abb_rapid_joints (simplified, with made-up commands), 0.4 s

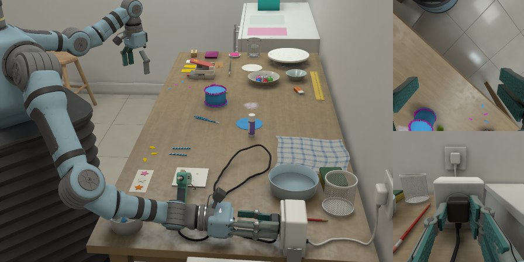R joints -13 45 68 -77 -36 -44, 373 -663 63, 71 -70 -5, -70 -72 0, 35. L joints 68 0 46 0 -115 0, 551 212 169, 0 0 -100, 0 100 0, 120. Torso joints 290. Camera -311 -1298 802, 53 71 -46, 79 -61 -3
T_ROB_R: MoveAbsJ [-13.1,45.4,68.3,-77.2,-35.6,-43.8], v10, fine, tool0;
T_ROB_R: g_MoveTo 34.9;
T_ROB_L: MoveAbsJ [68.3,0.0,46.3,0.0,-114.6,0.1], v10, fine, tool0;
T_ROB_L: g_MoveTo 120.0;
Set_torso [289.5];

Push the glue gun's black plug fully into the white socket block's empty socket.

T_ROB_R: MoveAbsJ [-13.5,45.5,68.7,-76.4,-35.5,-44.3], v10, fine, tool0;
T_ROB_R: g_MoveTo 65.1;
T_ROB_L: MoveAbsJ [68.3,0.0,46.4,0.0,-114.7,0.0], v10, fine, tool0;
